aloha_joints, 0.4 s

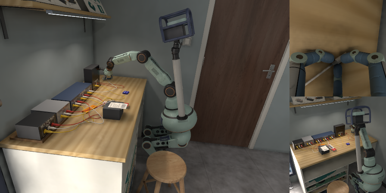R joints 19 29 70 -22 41 109, 661 -289 7, 35 -44 -83, -43 -86 28, 15, tips 0 -16 132, 13 7 133, -13 8 132. Torso joints 18. Base. Camera 155 1435 569, 4 -92 -39, -99 -7 7
[0.324, 0.501, 1.229, -0.390, 0.713, 1.896, 0.11, 0.000, -0.016, 0.132, 0.013, 0.007, 0.133, -0.013, 0.008, 0.132, 0.018, 0.000, 0.000, 0.000]

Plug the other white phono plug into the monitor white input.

[0.324, 0.503, 1.232, -0.394, 0.710, 1.899, 0.05, 0.000, -0.010, 0.132, 0.011, 0.007, 0.133, -0.013, 0.007, 0.133, 0.018, 0.000, 0.000, 0.000]
